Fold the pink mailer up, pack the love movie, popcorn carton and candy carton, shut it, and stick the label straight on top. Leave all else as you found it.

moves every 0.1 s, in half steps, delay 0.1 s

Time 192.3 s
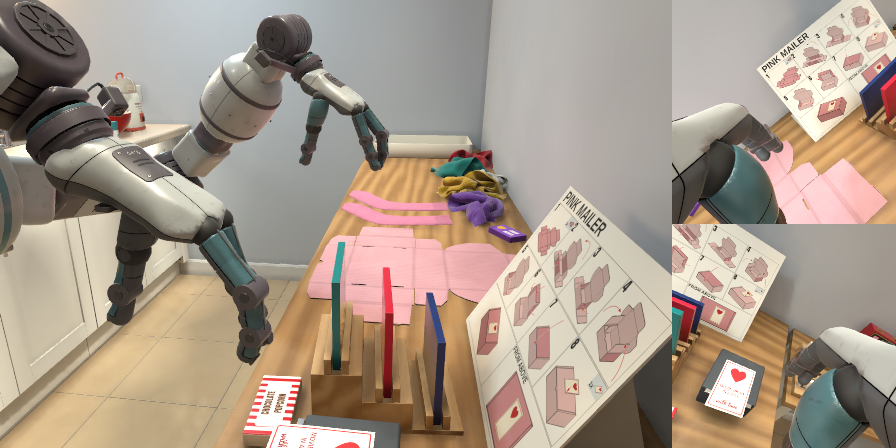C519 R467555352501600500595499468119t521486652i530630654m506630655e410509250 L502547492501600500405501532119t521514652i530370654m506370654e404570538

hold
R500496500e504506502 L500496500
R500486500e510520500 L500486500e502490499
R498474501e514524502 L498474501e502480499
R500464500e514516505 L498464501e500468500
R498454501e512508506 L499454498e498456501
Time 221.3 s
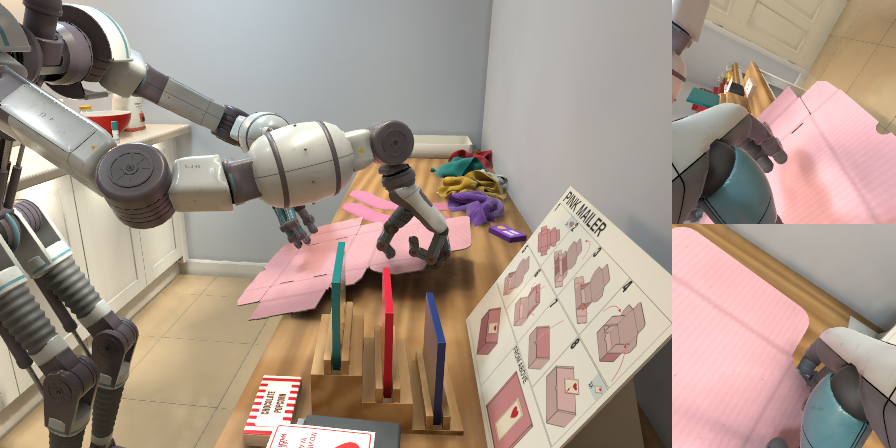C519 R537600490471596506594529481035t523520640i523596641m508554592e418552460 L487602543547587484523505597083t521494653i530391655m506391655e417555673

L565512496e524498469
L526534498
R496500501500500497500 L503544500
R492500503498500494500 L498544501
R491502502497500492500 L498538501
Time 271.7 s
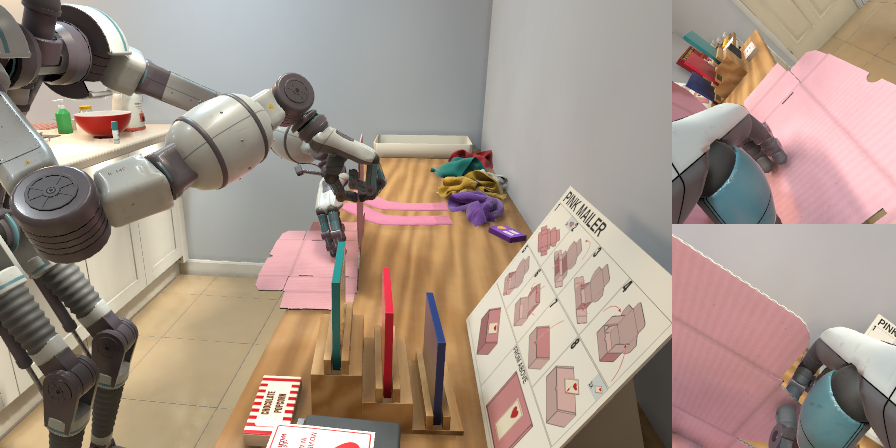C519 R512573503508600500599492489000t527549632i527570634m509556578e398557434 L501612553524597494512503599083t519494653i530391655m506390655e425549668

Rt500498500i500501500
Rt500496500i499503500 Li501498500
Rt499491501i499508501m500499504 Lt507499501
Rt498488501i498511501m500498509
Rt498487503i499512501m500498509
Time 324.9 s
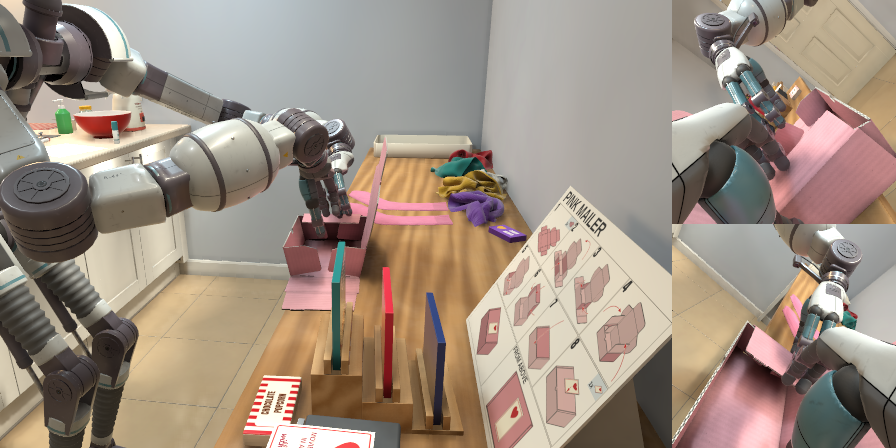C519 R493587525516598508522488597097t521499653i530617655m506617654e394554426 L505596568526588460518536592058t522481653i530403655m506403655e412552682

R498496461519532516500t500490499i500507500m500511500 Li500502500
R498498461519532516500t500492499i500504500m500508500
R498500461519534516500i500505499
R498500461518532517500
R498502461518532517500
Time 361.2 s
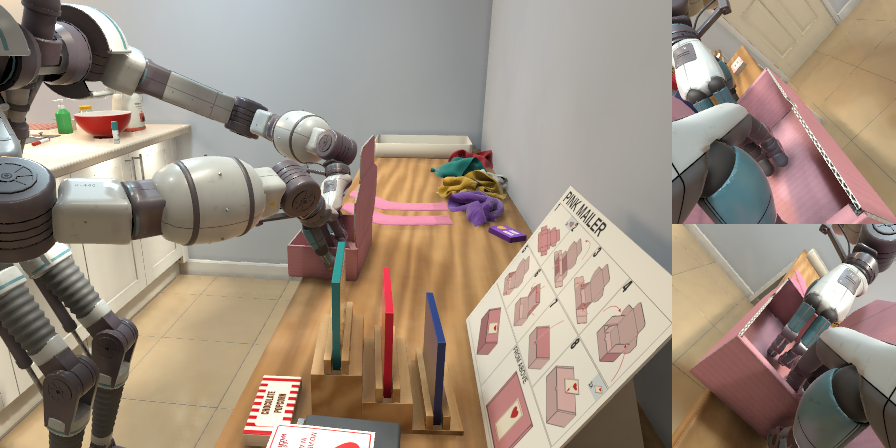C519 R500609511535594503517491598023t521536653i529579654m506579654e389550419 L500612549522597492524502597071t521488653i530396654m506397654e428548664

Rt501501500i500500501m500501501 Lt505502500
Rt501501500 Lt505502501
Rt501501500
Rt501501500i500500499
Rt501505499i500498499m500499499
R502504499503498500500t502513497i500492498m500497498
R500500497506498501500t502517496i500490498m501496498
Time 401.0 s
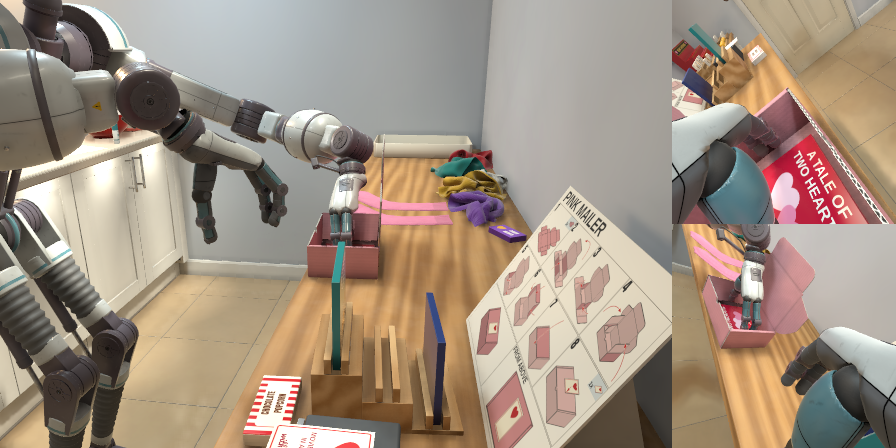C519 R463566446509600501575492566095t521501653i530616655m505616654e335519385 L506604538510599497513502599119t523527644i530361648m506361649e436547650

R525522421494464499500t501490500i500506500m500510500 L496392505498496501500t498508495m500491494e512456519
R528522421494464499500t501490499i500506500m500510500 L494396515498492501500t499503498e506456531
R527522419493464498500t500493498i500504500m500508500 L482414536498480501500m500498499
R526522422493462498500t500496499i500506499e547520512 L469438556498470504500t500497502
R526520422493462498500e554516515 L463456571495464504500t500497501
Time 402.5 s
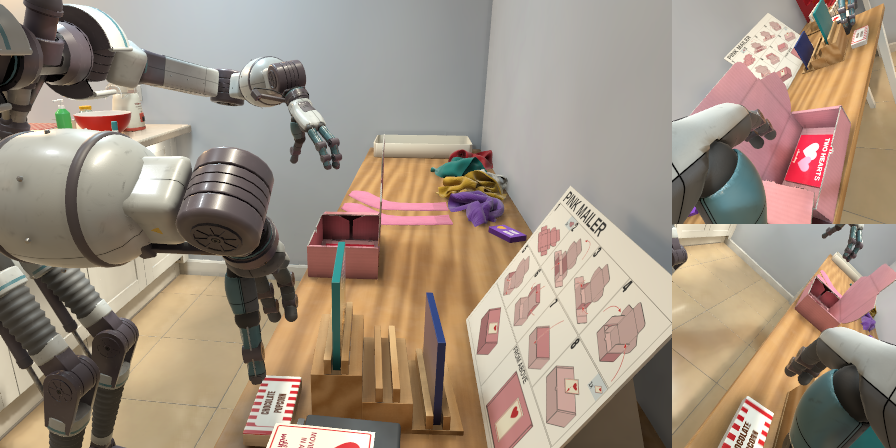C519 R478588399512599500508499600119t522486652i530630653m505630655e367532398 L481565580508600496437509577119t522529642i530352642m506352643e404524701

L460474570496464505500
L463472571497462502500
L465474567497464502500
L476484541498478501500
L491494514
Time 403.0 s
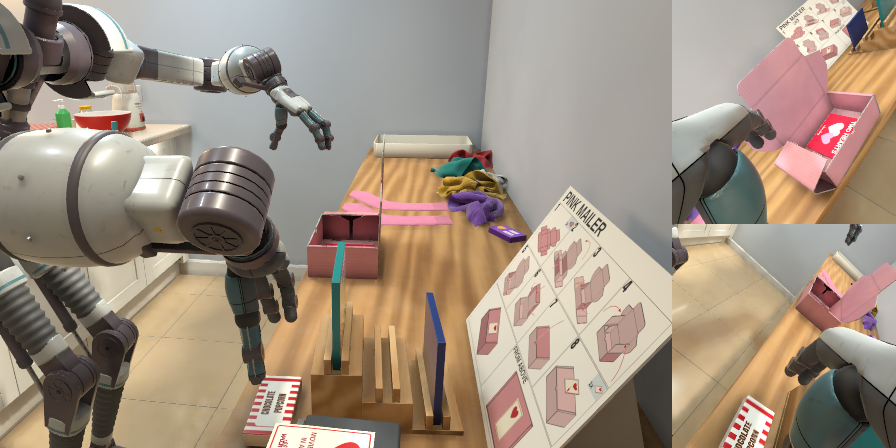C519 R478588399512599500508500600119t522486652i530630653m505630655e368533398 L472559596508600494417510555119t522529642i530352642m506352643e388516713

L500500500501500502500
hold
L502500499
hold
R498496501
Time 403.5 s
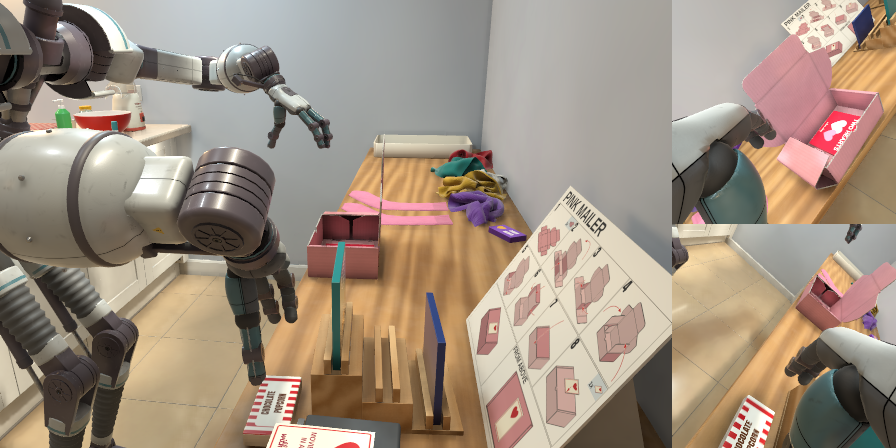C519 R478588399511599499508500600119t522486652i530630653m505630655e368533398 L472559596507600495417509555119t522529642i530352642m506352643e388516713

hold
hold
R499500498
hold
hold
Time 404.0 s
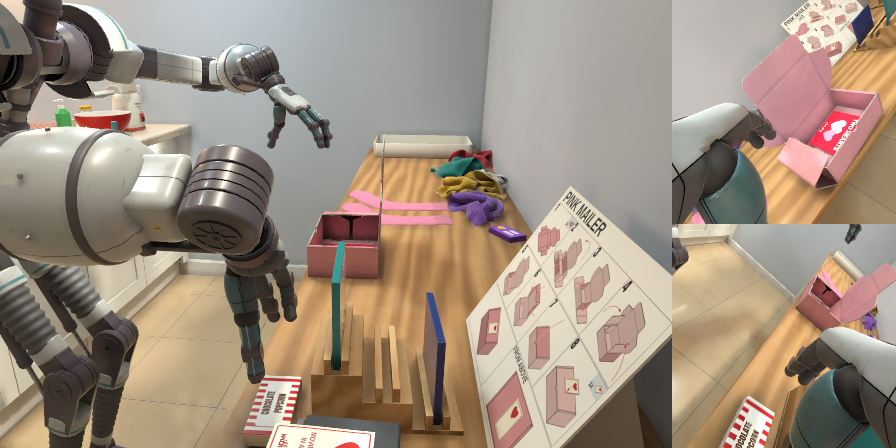C519 R478588399512599499508500600119t522486652i530630653m505630655e367532398 L472559596507600495417509555119t522529642i530352642m506352643e388516713

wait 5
Lt499501500i500502502m500501500
Lt501497504i500507506m500504503
Lt501491507i500511508m500510507
Lt500485508i500515509m500513509
Lt502487506i500512506m500511507
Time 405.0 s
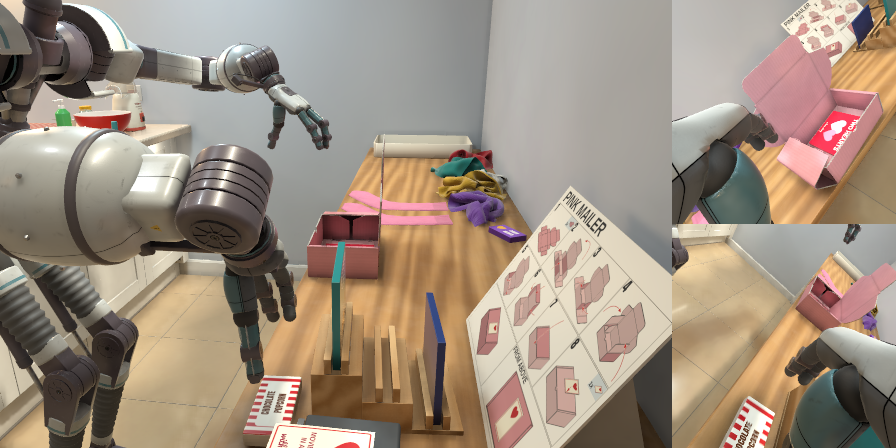C519 R478588399511599499508500600119t522486652i530630653m505630655e367532398 L472559596507600495417509555119t522524647i530361649m506359648e388516713

Lt503493504m500509505
Lt500497501m500505502
Lt498499500
hold
hold
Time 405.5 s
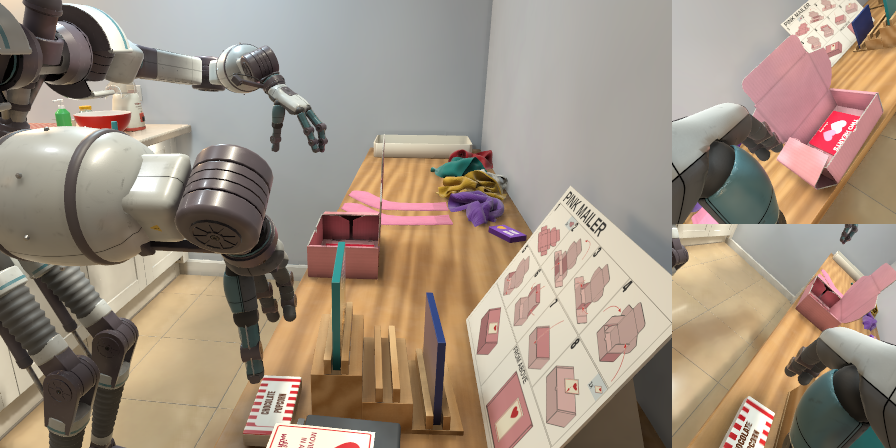C519 R478588399512599499508500600119t522486652i530630653m505630655e367532398 L472559596507600495417509555119t522514652i530370653m506370654e388516713

hold
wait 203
R512500546500500497500t500507501i500494501m500497500e496500498 L516510498492512493500t499491502i500507502m500503501
R525498589501500494500t500511501i500490501m500494500 L532522496486526485500t499487502i500511502m500507501
R530496615502498493500t500512501i500489501m500491500 L540528497482532483500t500486501i500513501m500510500
R531494614504500495500t500511500i500490500m500490500 L542528499481532482500t500488500i500511499m500511499
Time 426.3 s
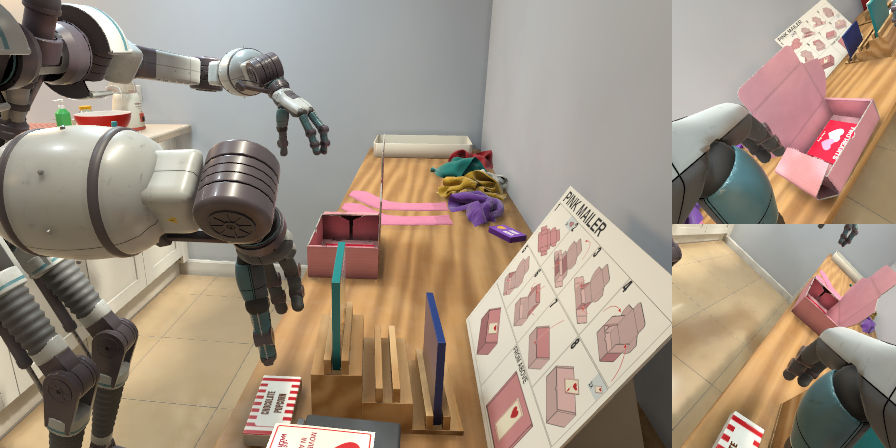C519 R482587413514599500508499600105t522497653i530619655m505624655e367534398 L477562595514598486427519566102t521501653i530382655m506377655e386516714

R530496613504500495500t500510500i500490500m500489500e513516510 L540528497481532482500t500489500i500509500m500510500
R531498610504500495500t500511500i500490500m500489500e517514512 L541530494481532482500t500489500i500509500m500510500
R528496607504500492500t500511500i500490500m500489500e518514514 L541528494482530483500t500489500i500510500m500510500
R530496605504500492500t500511500i500489500m500490500e522516519 L540524497482528483500t500495500i500511500m500511500
R529496604505500494500t500511500i500489500m500490500e526518521 L540524497482528483500t500497500i500504500m500511500e511552482
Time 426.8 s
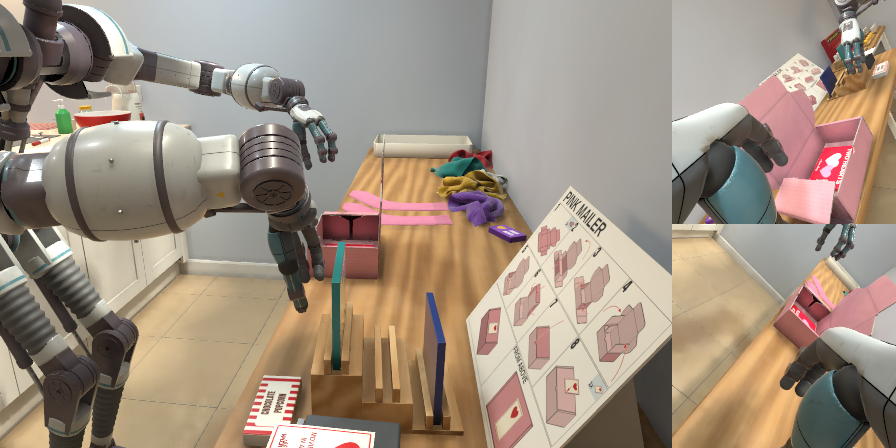C519 R490586441519598502508497600070t522514653i530602655m505606655e371538402 L488568593522592467452540578069t522485653i530398655m506394654e386521713

R527498605504500495500t500510500i500489500m500490500e530520523 L539530495482530483500t500498500i500504500m500505500e512576473
R528498607504498495500t500509500i500490500m500489500e532518526 L541530494482532483500t500497500i500503500m500505500
R531496610502498493500t500508500i500490500m500489500e536518528 L542526493481532482500t500497500
R532496611504500492500t500508500i500494500m500489500e539518531 L542528493481530482500t500496500i500503500
R529496611t500509500i500494500m500489500e538520534 L542530493481530482500t500501500i500501500
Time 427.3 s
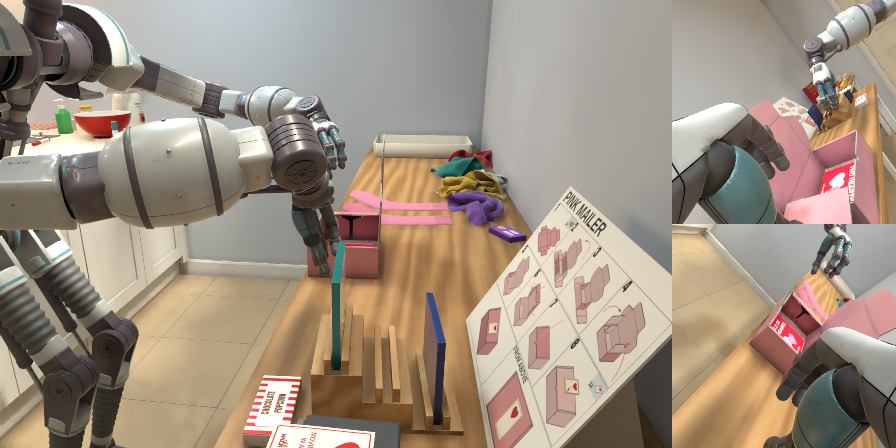C519 R497586469524597504507494600040t522528653i530586655m506589655e380543409 L499575591523581446481558579059t522482653i530403655m506402655e391542703

R531494610504500495500t500502500i500495500m500495500e541516537 L542526493483532480500t499500500i500499500
R529498611505500494500t500503500m500496500e543518540 L542530493483532480500t499500500i500499500
R531498610504500492500t500502499i500497499e543516543 L544530492484532482500t500499500
R531496610502500493500t500499500i500499500m500499500e545516546 L546528491484532482500
R526508601502500493500t500502500m500499500e539518545 L544534489485530484500
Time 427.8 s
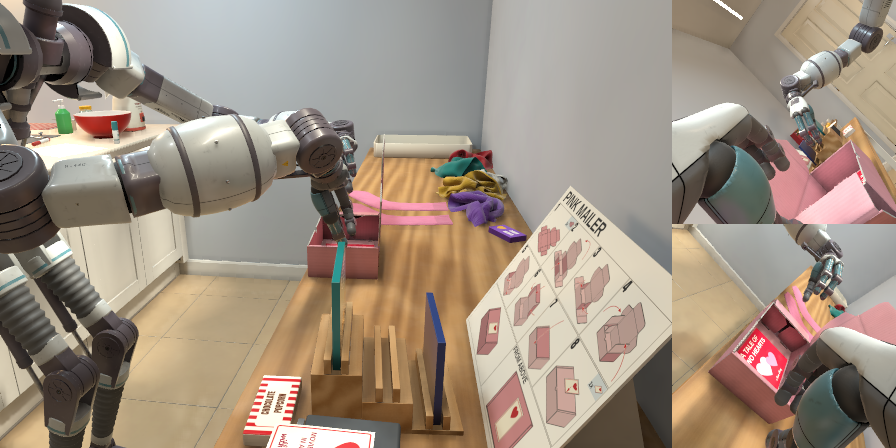C519 R505584498529596506507491599028t522533653i530581654m506582655e392546420 L510580589518567428514571569059t521482653i530403655m506402655e404559684

R521524584t500506499i500496499m500498499e531522541 L542546486485530484500
R514540552502500496500t500501500i500501500m500501500e515524529 L530556477490522487500
R506556521t499500500m500501500 L513570468498512494500
R498562501i500502501 L499568463502504499500
R496554498 L494554459
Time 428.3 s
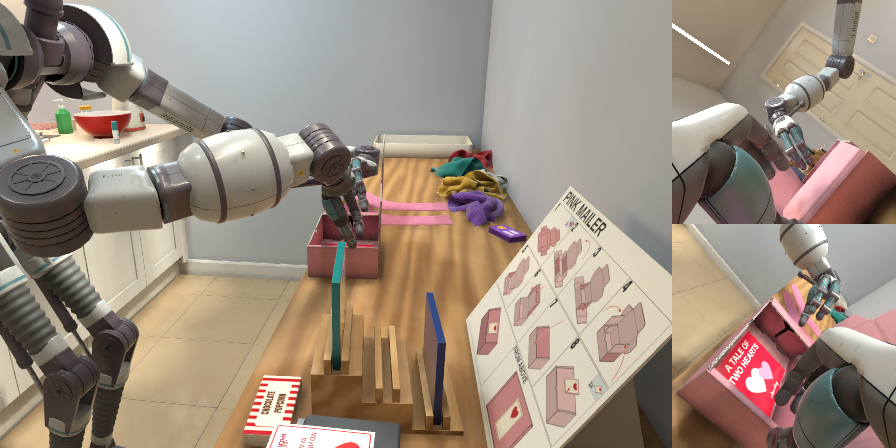C519 R508596510531595507507490599027t521535653i530582655m506582654e396553427 L516595582511559420530575559059t521482653i530403655m506402655e415567664

R497548500 L495532471
R500548500 L498514487
R500536500
L500500500
hold
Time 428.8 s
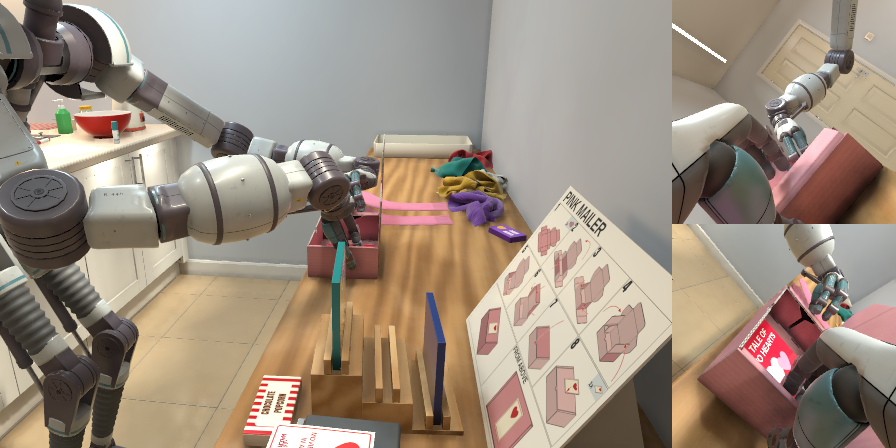C519 R508605510531595507507490599027t521535653i530581655m506582654e394557429 L515600578512560421530574560059t521482653i530403655m506402655e415569662

hold
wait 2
R500502500
hold
R500502500
hold
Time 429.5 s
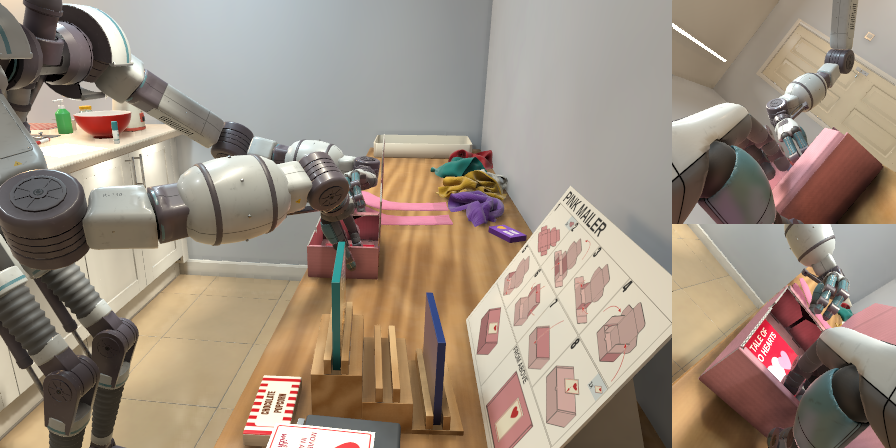C519 R508605510531595507507490599027t521535653i530581655m506582654e394557429 L515599578512560421530574560059t521482653i530403655m506402655e415569661

hold
Rt500501500i500496499m500498500
Rt500504500i500493499m500495500
Ri500494500
Rt500504500i500496500m500495500
Rt500503500i500496500m500495500
Rt500503500i500495500m500495500
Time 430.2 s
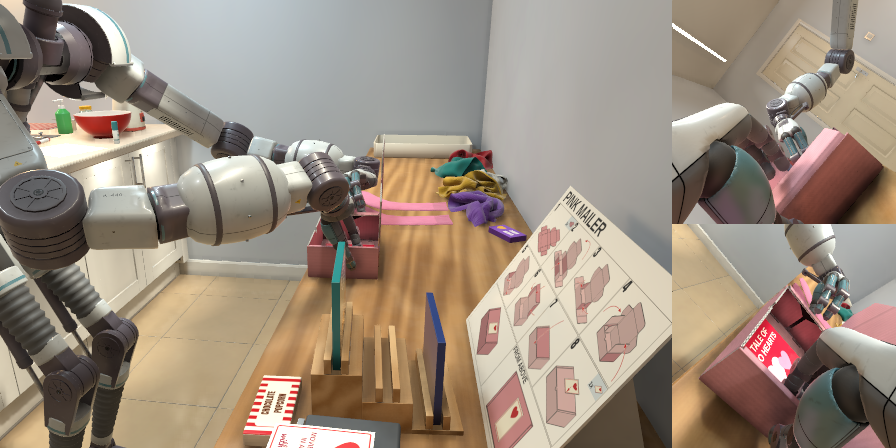C519 R508605510531595507507490599016t521539653i530574655m506576654e394557429 L515599578512560421530574560059t521482653i530403655m506402655e415569661

Rt500503500i500495500m500495500
Rt500503500i500501500m500495500
Rt500504500i500502500m500495500
Rt501500500i500499500m500499500
Rt501508498i500492498m500497498
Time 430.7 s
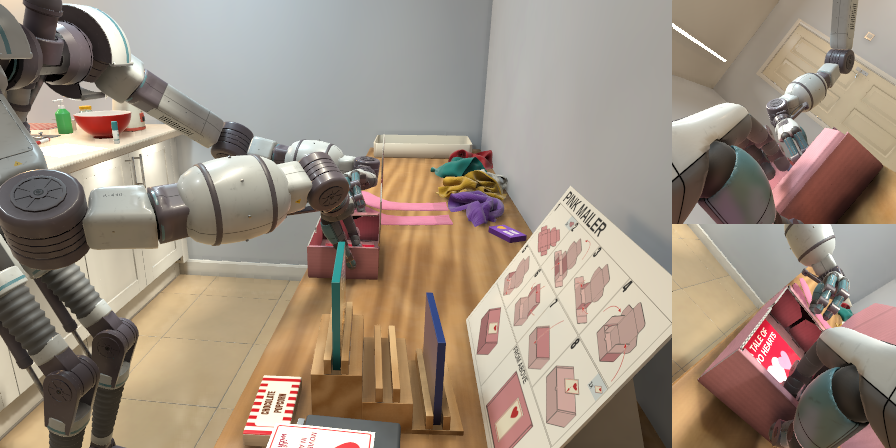C519 R508605510531595507507490599009t521542653i530572655m505570655e394557429 L515599578512560421530574560059t521482653i530403655m506402655e415569661

Rt502515495i500487496m501495497
Rt502520493i499487495m501493496
Ri499488495
Rt502519493i499487495m500493497
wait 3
L500498497502500499500
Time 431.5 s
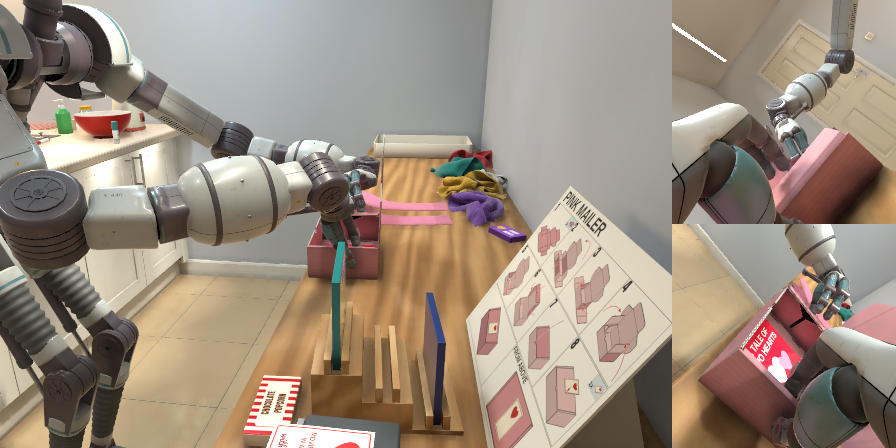C519 R508605510531595507507490599004t521544652i529568654m506569654e394557429 L515599578512560421530574560059t521482653i530403655m506402655e415569661

L502494486509498498500
L501488474516494498500
L500484470520492497500e497480530
L498484471523492497500
L497486470523492497500
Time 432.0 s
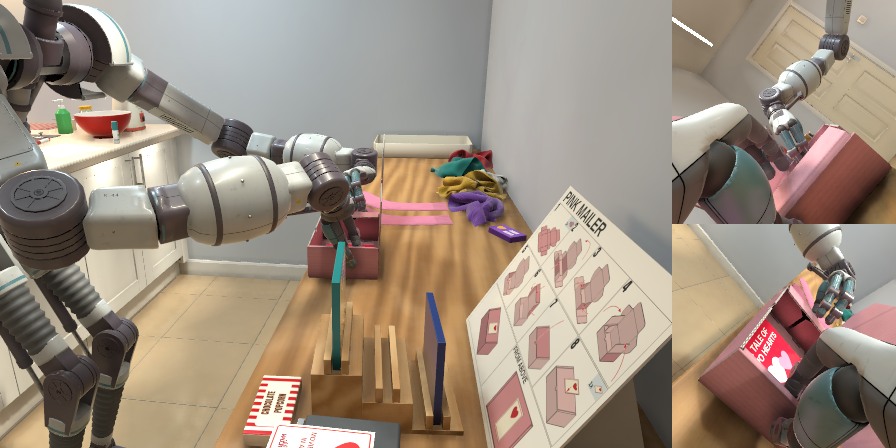C519 R508605510531595507507490599004t521544652i529568654m506569654e394557429 L515597573516570430528564571059t521482653i530403655m506402655e415565666

L496490468523492497500
L497490467523492497500
L498490471519494498500
L497496482
hold
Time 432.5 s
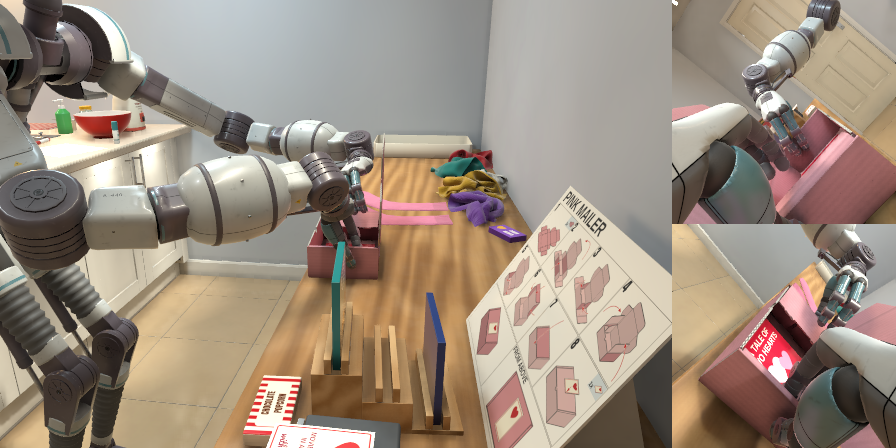C519 R508605510531595507507490599004t521544652i529568654m506569654e394557429 L515596566521581444525551583060t521483653i530403655m506402655e416560669

L500500500500500500500t500498500
hold
hold
Lt500499500i500503500m500503500
L502500499502500499500i500506500m500506500
Li500509500m500509500
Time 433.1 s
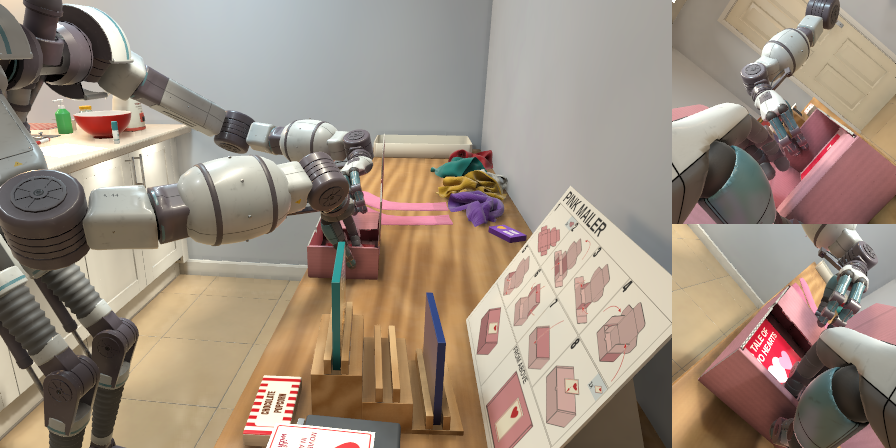C519 R508605510531595507507490599004t521544652i529568654m506569654e394557429 L515596566521581444525551583058t521483653i530404655m506404655e416560669

L501500502t500499500i500510500m500510500
L501502502503498500500i500506500m500505500
L502502503i500506500m500505500
Lt500496500i500502500m500501500
L501502502t501488499i500506499m500503499
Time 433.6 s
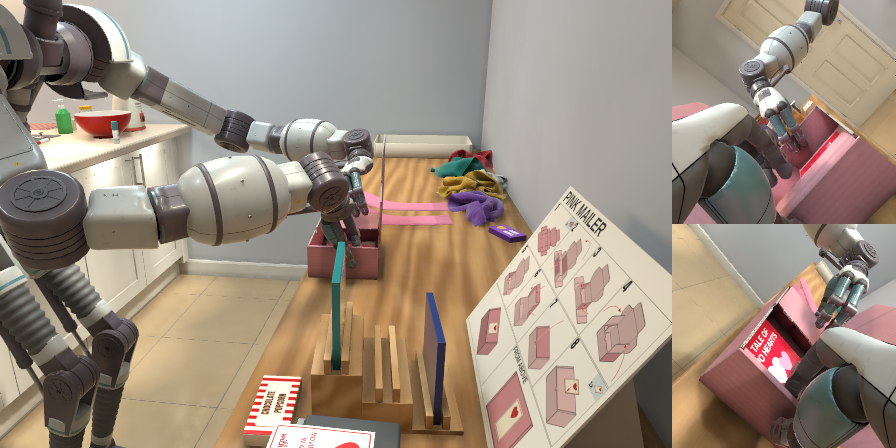C519 R508605510531595507507490599004t521544652i529568654m506569654e394557429 L516596567521582446524549584046t521482653i529416655m506415655e417560670

L501502502502500499500t501479497i500511497m500505498
L501502502t502474494i500514495m500507497
L501500502t501483496i500508497m500504498
Rt501520493 L501502502503498500500t500489498i500508499m500506500
L500508497514496499500t500497500i500504500m500503501e506480511
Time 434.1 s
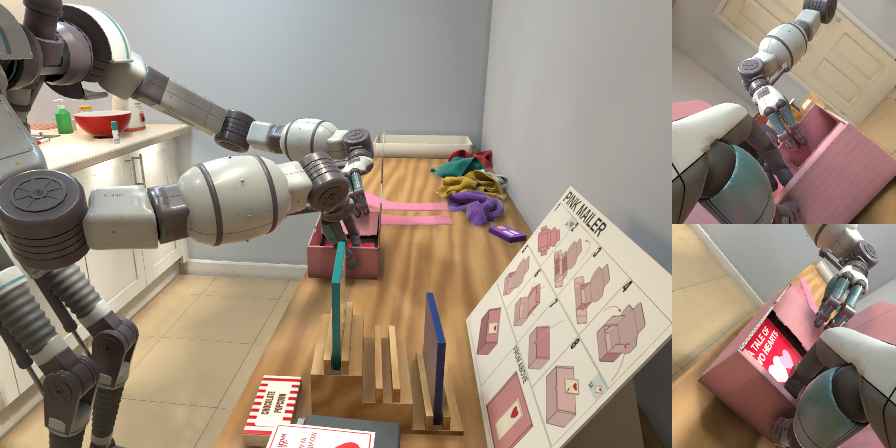C519 R508605510531595507507490599004t521544653i529568654m506569654e394557429 L516597567522582447524548584018t522463650i530427652m506422652e417559670

L500516493523492497500i500505500m500504501e511470514
L500520490529490495500t501494499i500506499m500504500
L498526491531490494500t501492499m500504500
L497532490530490493500t501495500i500503500
L499538488528492494500t501499501i500501501m500500501
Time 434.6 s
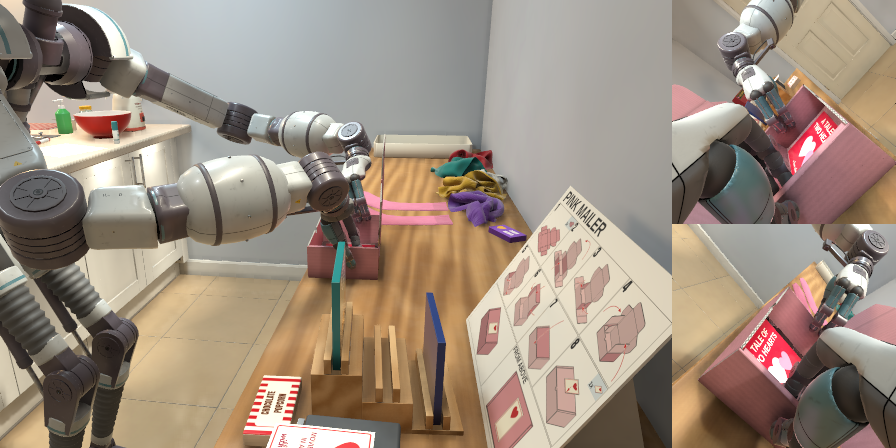C519 R508605510531595507507490599004t521544653i529568654m506569654e394557429 L516601567528591468518528594012t521462651i530431652m506429653e420552673

L500536490524492495500t501501501i500499501m500499501
L501532494519494496500t501502501m500498501
L500530497513496498500t501502500i500499500
L500526497509496498500i500499500
L500516500506498498500t501501500m500499500
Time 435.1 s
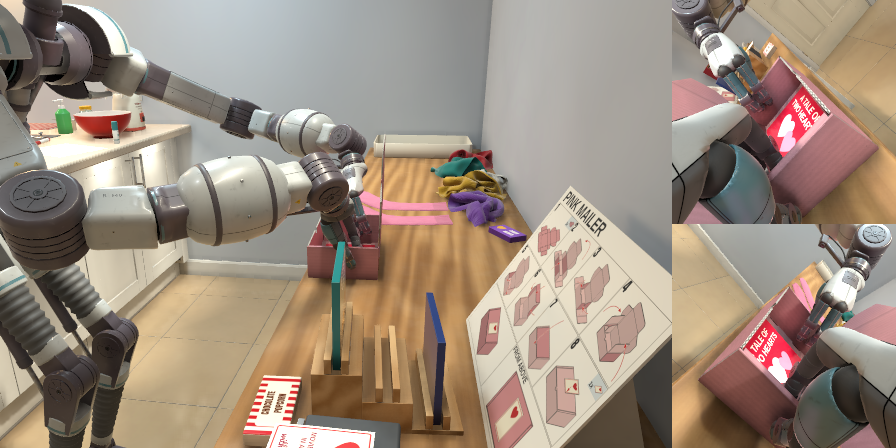C519 R508605510531595507507490599004t521544653i529568654m506569654e394557429 L516609566533593486514510599019t521467653i530429654m506427654e422550671

Lt501499500i500501500m500501500
L500500500500500500500
L500500500t499499500
Lt500497500i500502500m500501500
L500500503498500501500t500489498i500507498m500503499
L498500504496502501500t502480495i500513496m500506498
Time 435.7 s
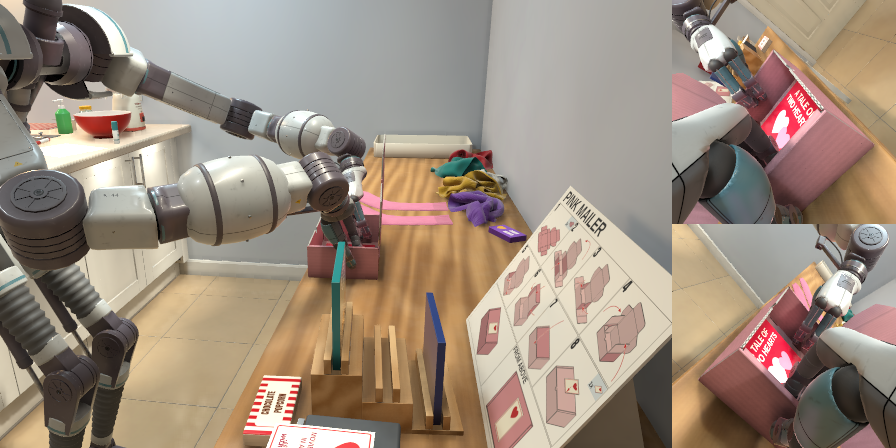C519 R508605510531595507507490599004t521544652i529568654m506569654e394557429 L516610566533594488513509599018t522467653i530429655m506428654e422550672

L498500507493502500500t502474492i499517493m500508497e493498508
L499500508493502500500
L502498509493504500500t502477493i499515494m500507498
L499500506491504502500i500513495
L501498504490504500500t503479494i500515495m501507498
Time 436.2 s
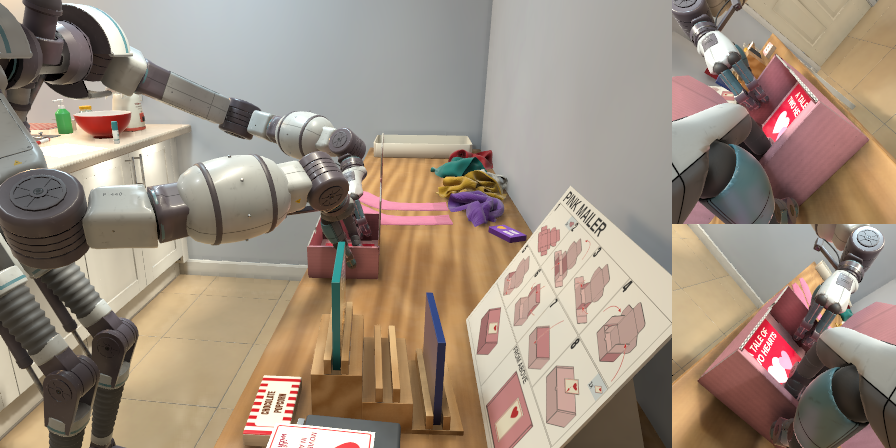C519 R508605510531595507507490599004t521544653i529568654m506569654e394557429 L516610568532593481515514598004t521459652i529434653m506434653e420551673

L500498507490502500500t503478493i500516494m501508497
L499500506493502500500i500517493m501509496
L501498504494502502500
L502498503
hold
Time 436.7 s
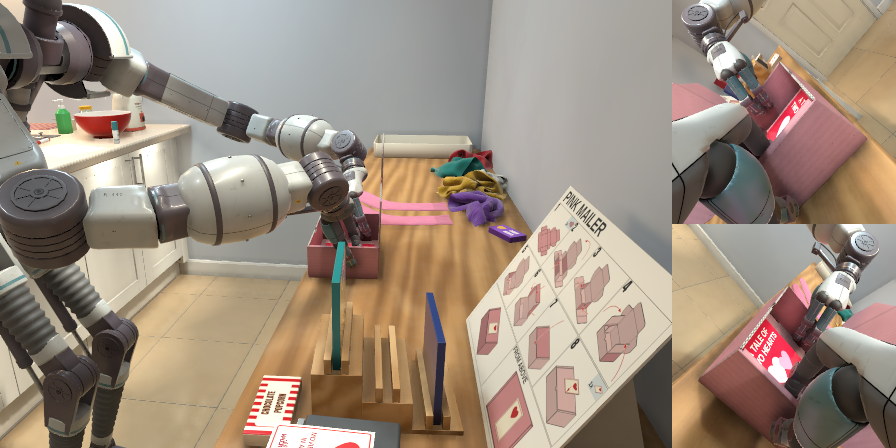C519 R508605510531595507507490599004t521544652i529568654m506569654e394557429 L516610568531592474517521596004t521458652i528434654m506434654e419553673

hold
hold
hold
R500500497
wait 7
L498500501t503480494i501516494
L497502500500500497500t503482494i501515494m500508496
L497502500500500490500t502483494i500514494
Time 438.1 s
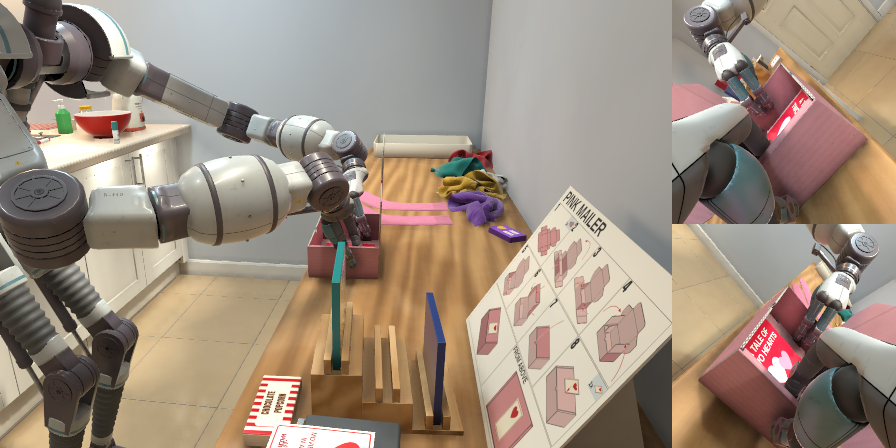C519 R508605510531595507507490599004t521544652i529568654m505569654e394557429 L516610568531592474517521596004t522458652i529434654m506434654e418553673

L494502499500498480500t502484495
L493502500499498476500i499513495m500507497
L493502500501498474500i500513495
L496504501501498474500t502485495
L496504501499498473500
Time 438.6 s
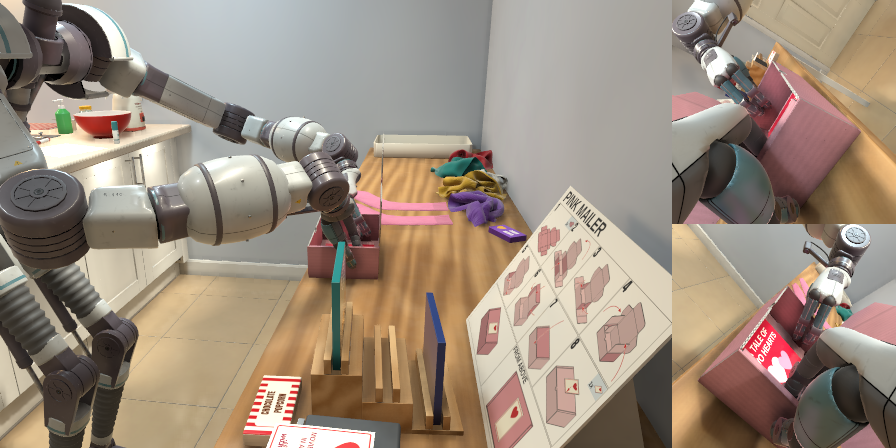C519 R508605510531595507507490599004t521544652i529568654m505569654e394557429 L516610568547585476519517597004t522459652i529435654m505434654e413555678

L496504501499498473500i500512495
L496504501499498473500t501485496e479504521
L497506502501498474500
L497510502499500478500
L497512502497500480500
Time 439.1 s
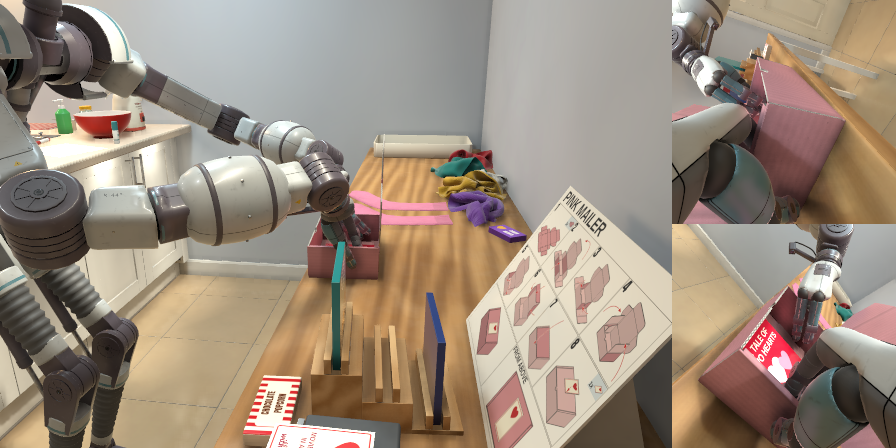C519 R508605510531595507507490599004t521544652i529568654m505569654e394557429 L515610568564573477521513597004t523459653i530435654m505434654e408556682

L497516502498500481500
L497520502500500483500
L497522502499500486500
L495528504499502486500
L495534504501502484500t501484495m501505497
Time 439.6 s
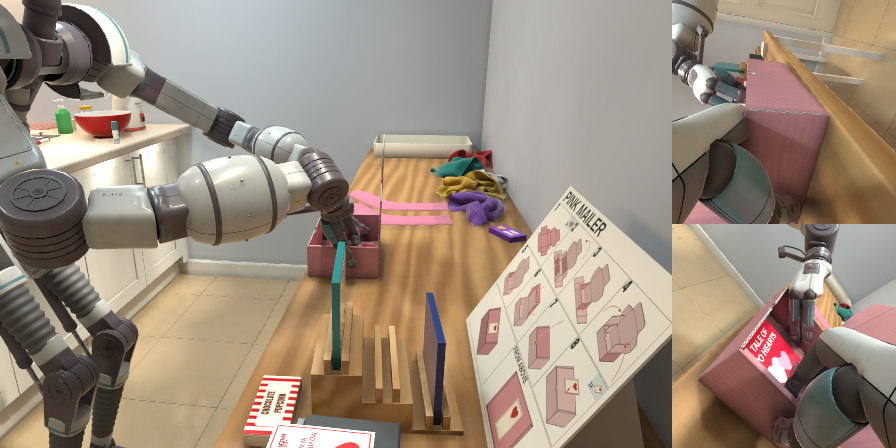C519 R508605510531595507507490599004t521544652i529568654m505569654e394557429 L515611568573564476522512597004t522459653i530435654m505434654e405558683

hold
L495532504499502486500
hold
hold
hold
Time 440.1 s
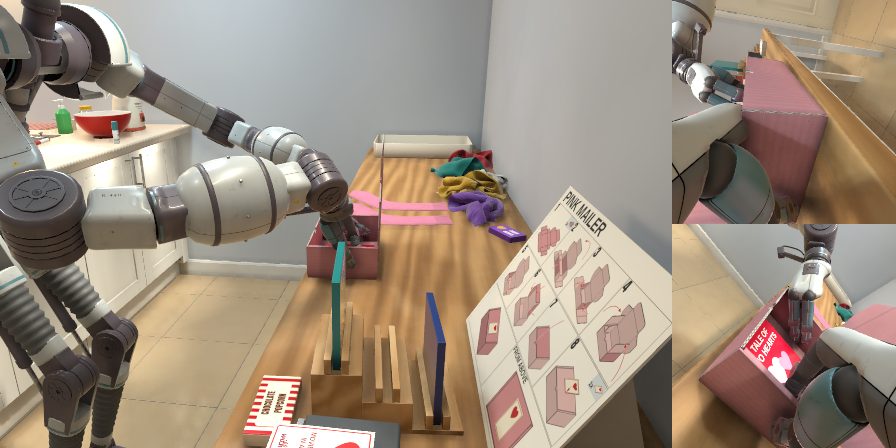C519 R508605510531595507507490599004t521544652i529568654m505569654e394557429 L515611568573565477521511597004t521458652i530434654m506433655e405558684

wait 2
Rt501510497i500494498m500496498 L498518501499504498500t501493498i499506498m500503498
Rt500501500i500499500m500499500 L503506500500504510500t500499500i500501500m500501500
Rt500499500i500501500m500501500 L504496499500504513500t501501500i501500500m500499500
R503496500 L503486500500502510500t501501500i501500500
R500482500t500500499i500501499m500501499 L498474501501502504500t501501500i500500499m500499500
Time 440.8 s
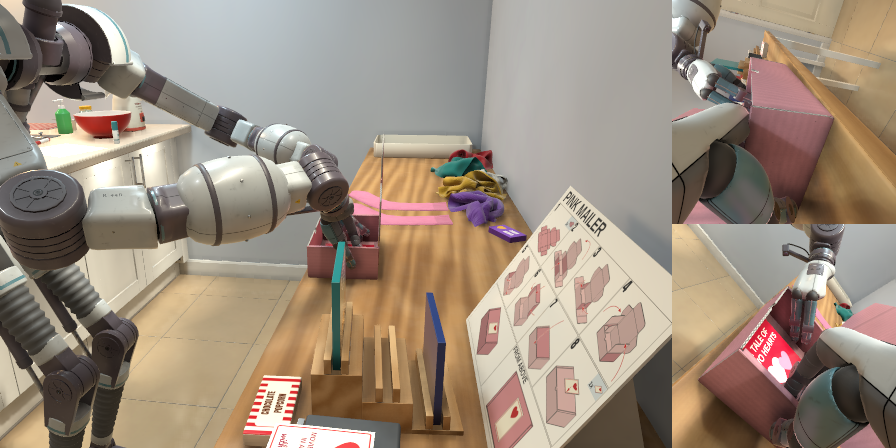C519 R508605510531595507507490599008t521542653i529570655m505571655e394557429 L515611568566572477521513597007t520459652i531432655m505431655e407557683

R497460500t500499500m500501500 L493460500501500502500t500501500i499499499m500499500
R490428500t500495500i500505500m500505500e501466479 L484442502501500504500t500505500i499495499m500495500e506464518
R480408493t500490500i500512500m501510499e499458468 L478428501501500512500t500509500i499488499m500489499e510456520
R473412465500500503500t500489500i500513500m500512499e486458458 L477420503501500522500t501511501i500485500m500487500e518454514
R469440436t500489500i500512500m500512500e473468455 L477426503503498533500t501507501i500489501e522456506
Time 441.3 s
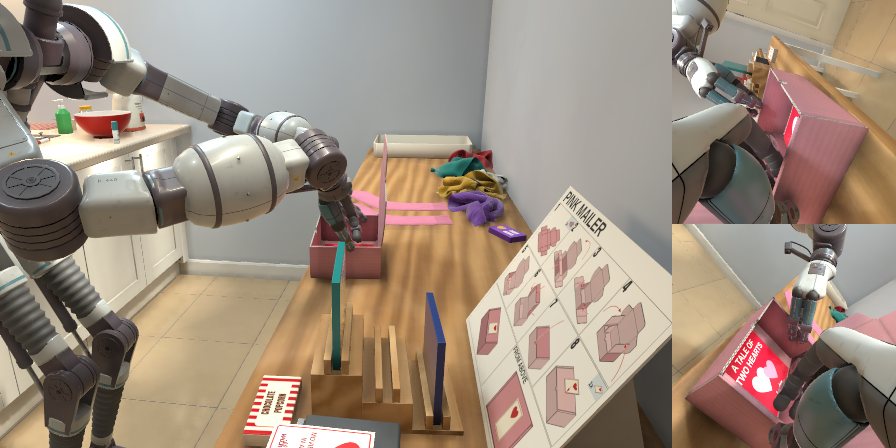C519 R506589509532595507507490599023t521535653i529579654m506579654e393549423 L512597569561576477520513597023t521466652i530423654m505423654e409548687

R473466408499500506500t500489501i500510501m500511501 L476430508499490536500t501503501i500496501e516456511
R475486394498500507500t501489501i500510501m500510501 L471436515498482534500t500499500
R474498389498500507500t501489500i500510500m500510500 L465450524498474527500t500498500
R472496391498500507500t500489500i500511500m500511500 L463458528496470521500t500497500
R472494391498500507500t500489500i500511500m500511500e461478462 L462466529496466518500
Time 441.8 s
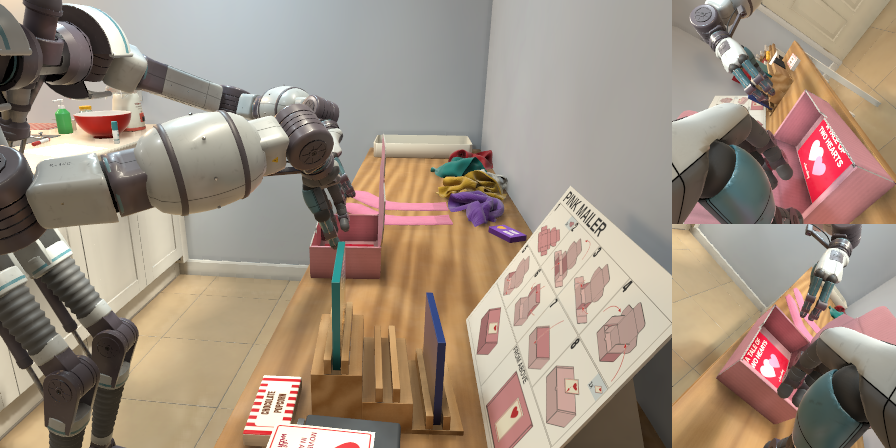C519 R498583484528596506507492599058t522518653i529596655m506596654e383544411 L503582573541589483502518598033t521470653i530416655m505416655e409538693

R473496392498500507500t500489500i500511500m500511500e463474465 L461468527496466518500
R477496390498500507500t500489500i500510500m500511500e466476468 L461470527495466516500
R477496390498500507500t500489500i500510500m500511500e468478471 L463470531495466516500
R475496391496500508500t500489500i500511500m500511500e471478475 L463474531495466516500
R473494392496500508500t500489500i500511500m500510500e473478478 L463468531495464516500
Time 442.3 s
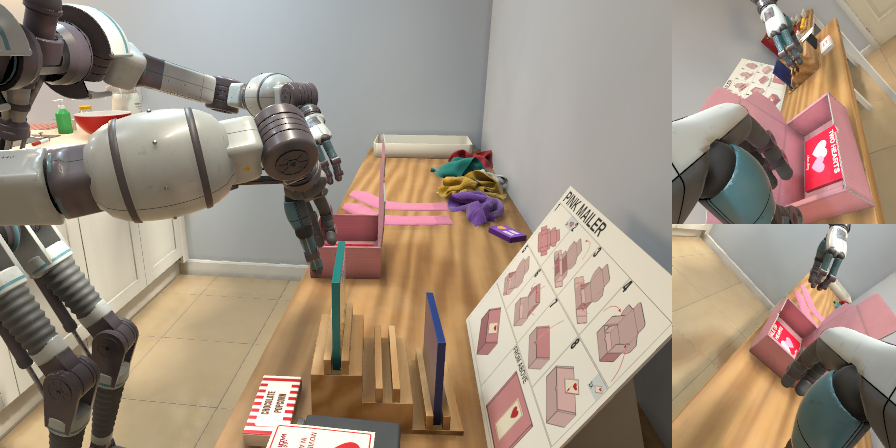C519 R492581456522597504507494600094t521500653i529614655m505614655e373538402 L493574581531594490469520593032t522468653i530416655m505416655e401531702

R475494391t500489499i500510500m500510500e474478479 L462470529496464515500
R474498389496500505500t500492499i500509499m500510500 L462470529498466517500
R475496391495500506500t500495499i500506499m500508500 L462470529496466518500
R475496391496500508500 L463470531495466516500
R476496393496500508500 L464470532496466515500
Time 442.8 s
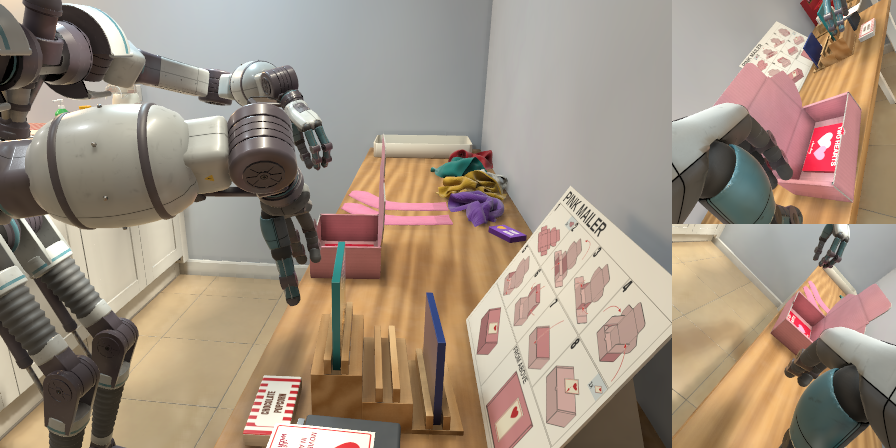C519 R485580428518598502507497600119t521487652i530629654m505630655e368533398 L482566588520598494439517578031t522468653i530416655m505416655e393525708

R475496391e492476489 L463470531496466515500
R473502392495500506500 L463470531498466517500
R476510398495502506500 L463474528496468515500
R485540434 L479484519498480511500
R493562470 L493494508499492506500
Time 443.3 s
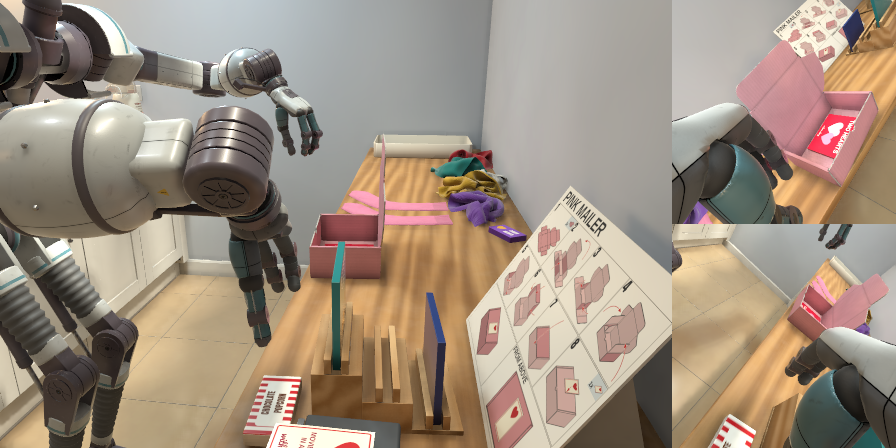C519 R478580400513599500508499600119t521486652i530630653m505631655e367530397 L472559596509599495418510556031t522468653i530416655m505416655e388519712

R499554496
R503522500498500501500
hold
hold
hold
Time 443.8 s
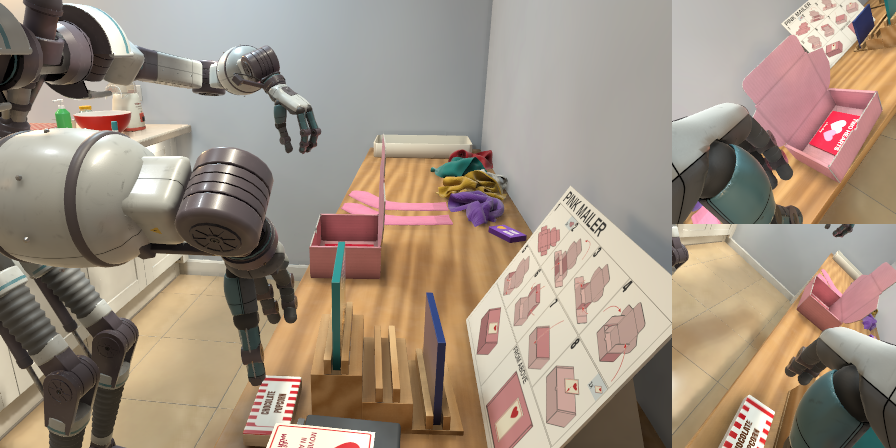C519 R478588399512599499508500600119t521486652i530630653m505631655e367532397 L472558596507600495417509555031t522468653i530416655m505416655e388519712

hold
hold
hold
hold
hold
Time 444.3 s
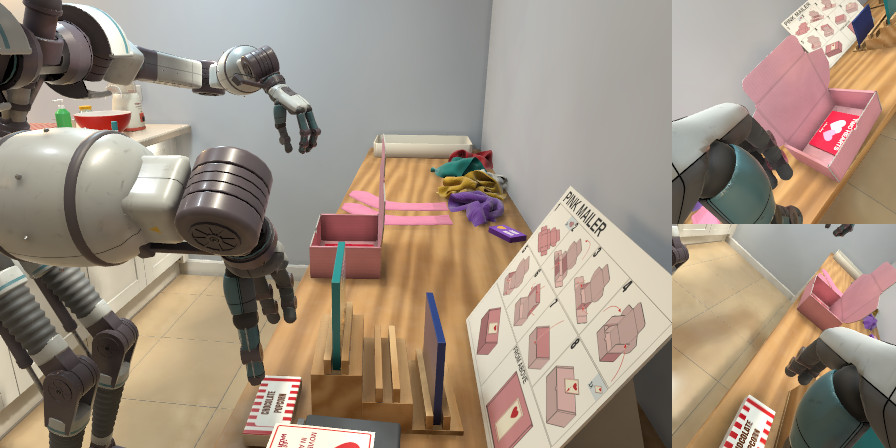C519 R478588399512599499508500600119t521486652i530630653m505631655e367532397 L472559596507600495417509555031t522468653i530416655m505416655e388519712

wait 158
Rt500497499i500505498m500501499
Rt499489495i500515492m500509494
Rt499479489i500523485m500517489
Rt501475482i500521483m500524482
Rt501482485i500515486m501516486
Rt500488489i500509491m501509491
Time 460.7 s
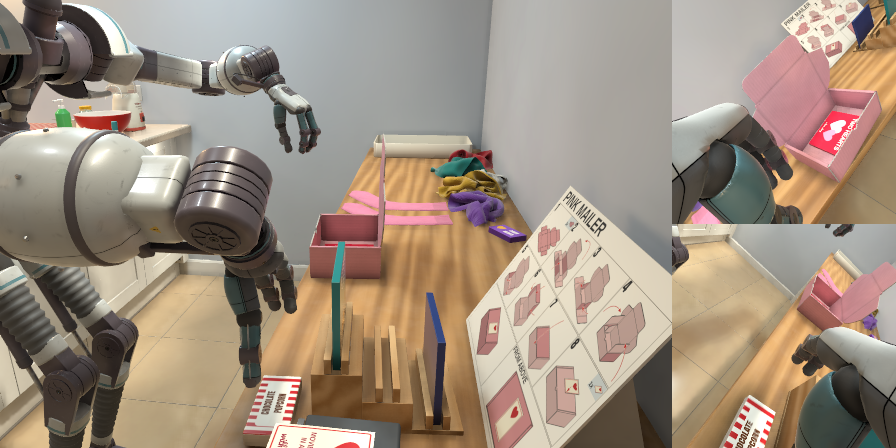C519 R478588399512599499508500600119t522467641i530654637m505652639e367532397 L472559596507600495417509555031t522468653i530416655m505416655e388519712

Rt500491491m500506494
Rt500498496m500505496
hold
R500504500t500501500i500497502m500499501
R502534499t500505504i500494506m500495506
